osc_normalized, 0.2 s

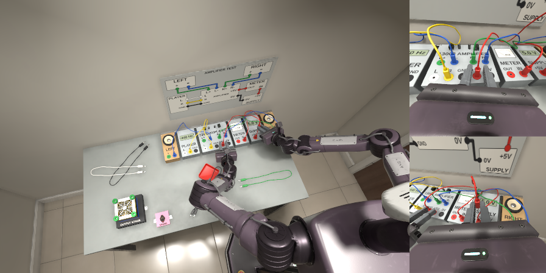R 643 20 966, 80 32 -51, 37 -93 0, 11. L 621 224 872, 93 -5 -36, -5 -100 0, 25. Base. Camera 85 419 2067, 45 -7 -89, -15 -99 0

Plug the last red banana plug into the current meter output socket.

[-0.002, -0.001, 0.001, 0.000, 0.000, 0.000, 1.00, -0.005, -0.003, 0.004, -0.003, 0.005, 0.001, 0.47, 0.000, 0.000, 0.000]
